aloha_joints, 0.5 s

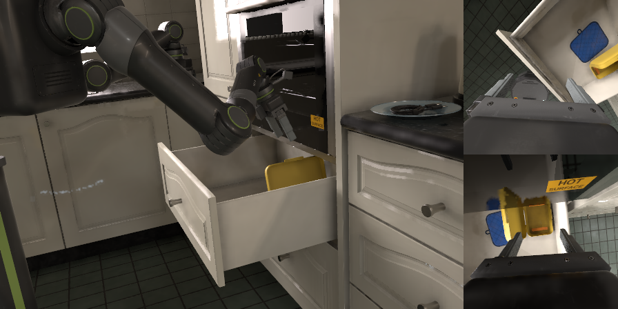R joints 16 39 100 19 -103 50, 511 -484 829, 21 -34 -92, -74 -67 8, 79. L joints 66 -22 54 -3 -116 32, 593 -91 936, 0 0 -100, 0 -100 0, 110. Torso joints 675. Camera -586 -838 1109, 87 42 -27, 41 -91 -9
[1.144, -0.390, 0.942, -0.045, -2.021, 0.558, 1.00, 0.283, 0.677, 1.750, 0.328, -1.805, 0.881, 0.71, 0.675]

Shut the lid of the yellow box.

[1.144, -0.391, 0.942, -0.046, -2.022, 0.559, 1.00, 0.418, 0.446, 1.404, 0.106, -1.522, 0.798, 0.58, 0.675]
